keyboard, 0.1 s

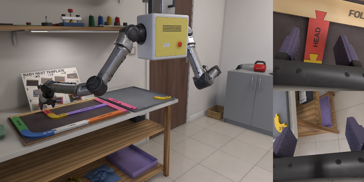R 530 384 1762, -72 55 42, 67 42 61, 94. L -612 448 1309, -35 85 39, 75 0 66, 66. Base. Camera 513, 0 26 97, 100 1 0

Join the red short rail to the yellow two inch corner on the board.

L> d7 r11 s7
